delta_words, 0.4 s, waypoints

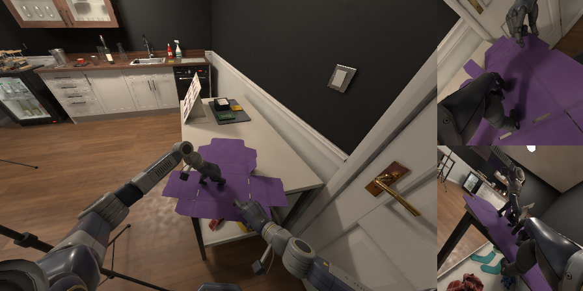R 80 582 272, -33 82 47, -46 -58 67, 39, tips 15 9 115, 15 84 116, 6 44 74, -10 40 66, -22 39 59. L -30 591 409, 0 100 1, -100 0 9, 32, tips 15 -14 107, 16 -79 108, 6 -43 74, -10 -40 66, -21 -39 59. Base. Head 3 40. Camera 591, 0 64 77, 100 0 0

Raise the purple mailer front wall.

R right 4 up 46 away 22 ccw 1 open 1t500500500i501501500m500500500l501500499 L down 13 tipnear 1 open 1t501500502i499500502m500500499r500500499l500500500 B500500500 E499500
